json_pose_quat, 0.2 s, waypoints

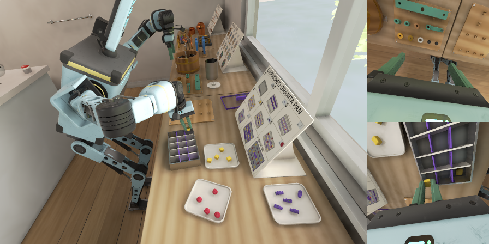R 478 -205 74, 18 3 -98, -97 -15 -18, 16. L 391 301 257, 1 0 -100, 0 -100 0, 110. Base. Camera 565 -932 659, -11 79 -60, 99 4 -13
{"right": {"position": [0.478, -0.205, 0.074], "rotation": [0.070, -0.756, 0.648, -0.059], "gripper": 0.016}, "left": {"position": [0.391, 0.301, 0.257], "rotation": [0.001, -1.000, 0.000, -0.004], "gripper": 0.110}, "base": [0.000, 0.000, 0.000]}

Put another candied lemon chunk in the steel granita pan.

{"right": {"position": [0.480, -0.206, 0.055], "rotation": [0.069, -0.756, 0.648, -0.060], "gripper": 0.014}, "left": {"position": [0.392, 0.300, 0.257], "rotation": [0.000, -1.000, 0.000, 0.000]}}
